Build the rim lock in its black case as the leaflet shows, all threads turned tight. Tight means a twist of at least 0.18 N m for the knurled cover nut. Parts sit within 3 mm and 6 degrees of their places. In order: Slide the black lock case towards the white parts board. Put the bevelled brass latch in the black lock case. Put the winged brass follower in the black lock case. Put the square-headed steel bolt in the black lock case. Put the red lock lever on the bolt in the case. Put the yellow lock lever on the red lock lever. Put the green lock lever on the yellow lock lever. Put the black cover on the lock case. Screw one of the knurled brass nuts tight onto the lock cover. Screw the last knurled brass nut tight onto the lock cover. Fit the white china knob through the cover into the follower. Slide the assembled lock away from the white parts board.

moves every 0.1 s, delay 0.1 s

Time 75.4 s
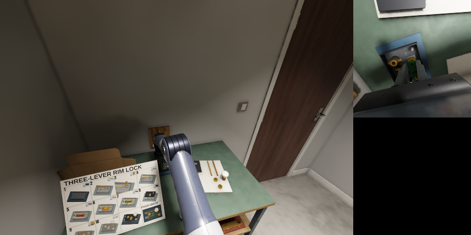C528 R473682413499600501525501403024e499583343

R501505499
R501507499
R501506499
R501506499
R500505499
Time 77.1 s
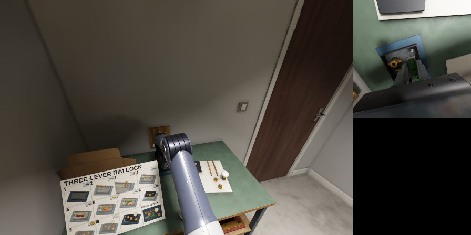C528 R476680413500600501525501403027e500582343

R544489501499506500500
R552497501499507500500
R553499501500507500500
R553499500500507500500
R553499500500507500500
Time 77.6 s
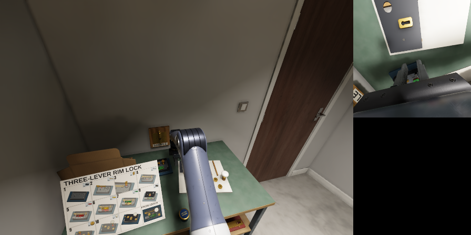C528 R501676414499600500513500401027e512575342

R551500501500507499500
R545501501499507499500
R533504500499505500500
R518509500500502500500
R505509499
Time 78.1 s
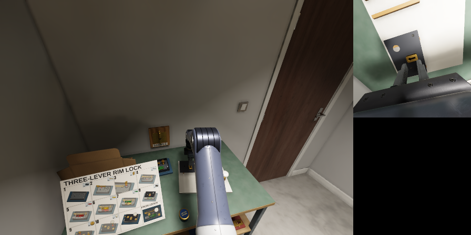C528 R523678414499600499502499400027e525575343

R501504499
hold
R500499499
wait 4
R499499498
hold
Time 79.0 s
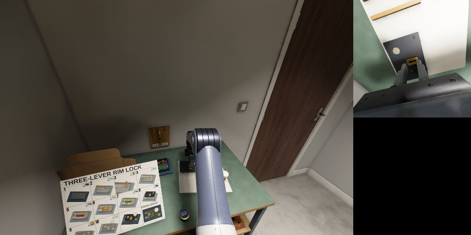C528 R524680415500600500502500400027e525576344

R500499499
hold
R501499499500500500520
hold
hold
hold
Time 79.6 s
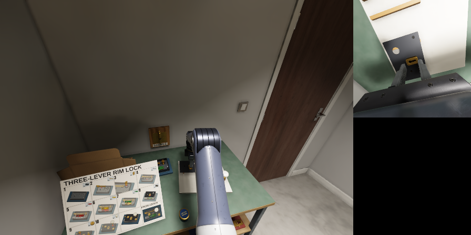C528 R524680414500600500502500400038e525576344

hold
hold
R500505499
R499510499501501500500
R499513499
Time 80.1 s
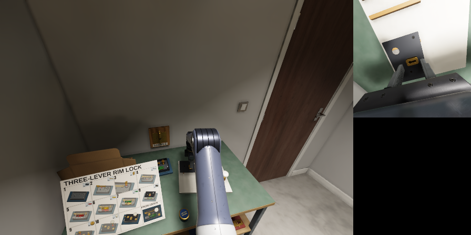C528 R524681414500600500502500400047e525576344

R500513499
R501512499
R501509499
R500505499
hold
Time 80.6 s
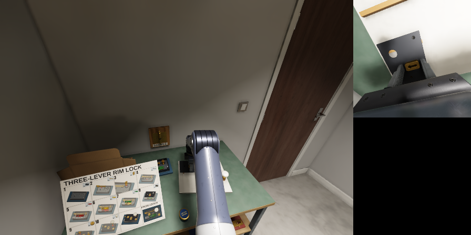C528 R524688414500600500501500400047e525579346

hold
hold
R500499499500500500477
hold
hold
hold
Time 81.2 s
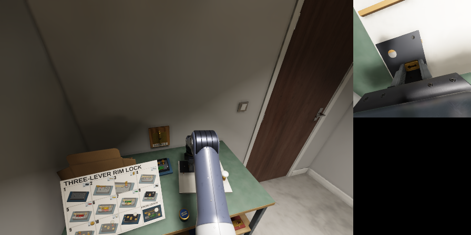C528 R523688414500600500501500400036e525580346

R501496499
R501490499
R497479500
R491469499500499500500
R479467499501497500500
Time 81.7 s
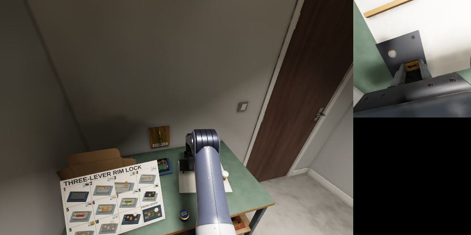C528 R523682414500600500502500400036e525578345

R465476499501495500500
R454487499500494500500
R449494499500494500500
R449498498500494500500
R448498499501494500500
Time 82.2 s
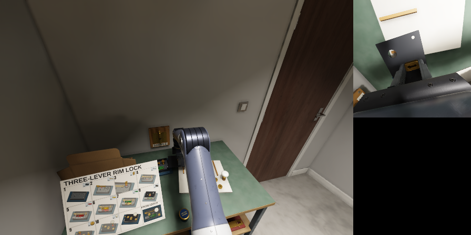C528 R500674414500600500511500401036e515574342

R449499499500494500500
R449498498500494501500
R453499498501494501500
R457499499501494501500
R469503499500496500500
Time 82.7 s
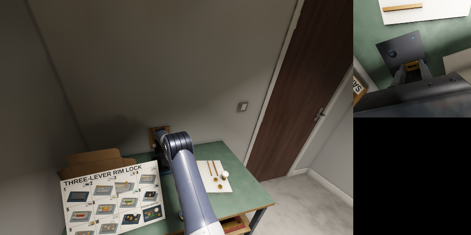C528 R473674413500600501523501403036e501579341

R485508499500498500500
R497508499
hold
hold
hold
hold
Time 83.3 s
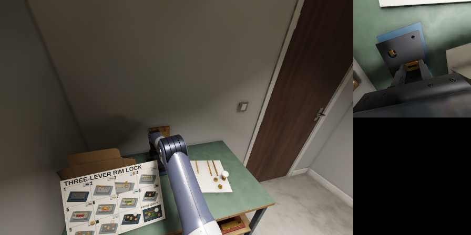C528 R467678413500600500526500403036e496584342

hold
R502498500
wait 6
R500502499
R500506499
R500507499
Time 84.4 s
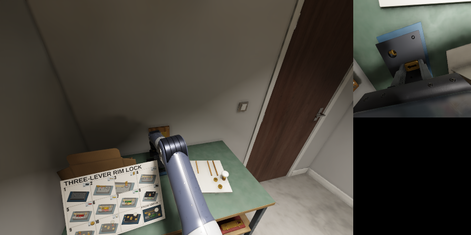C528 R467679413500600500526500403036e496584343

R501506499
R501505499
R501505500
R501503500
R501500499
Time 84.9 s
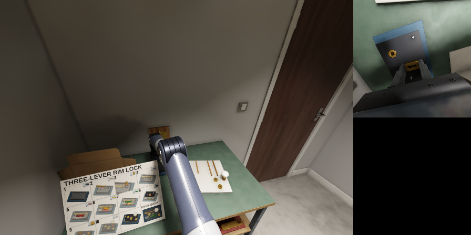C528 R467683413500600500526500403036e496586344

hold
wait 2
R501500499500500500510
R501500499500500500506
hold
hold
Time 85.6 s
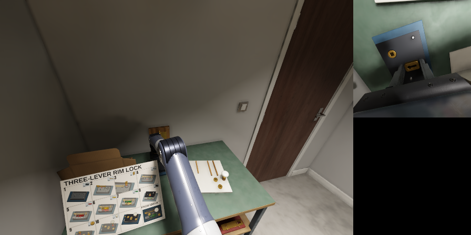C528 R467683413500600500526500403042e496587344

R501495499
R501487499
R511483497
R527485494
R541489490500499500500
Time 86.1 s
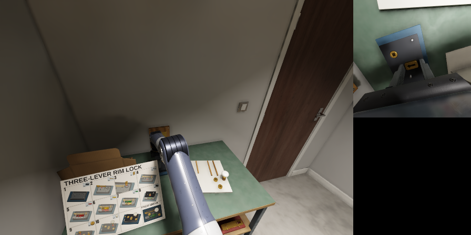C528 R470678413500600500526500403042e497583343

R548495488500498500500
R551498487500498500500
R552499487500498500500
R552499487500498500500
R552499487500498500500
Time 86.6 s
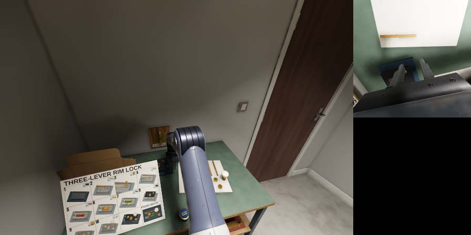C528 R497677406500600501529501404042e510571339

R551499487500498500500
R551499488500498500500
R551499487
R551499487500499500500
R551499487500498500500
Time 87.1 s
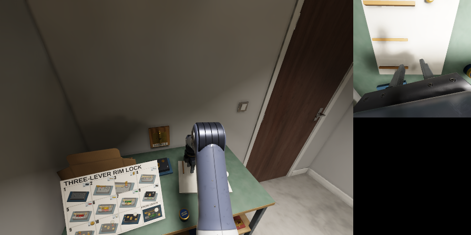C528 R525677400499600501532501405042e524565335

R551499488
R551499487500498499500
R551499487
R546502488500498500500
R541506490
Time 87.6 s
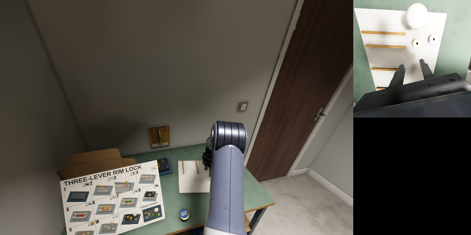C528 R552677393500600501535501406042e539562332

R529510493
R512513497
R502511499
hold
R499500499
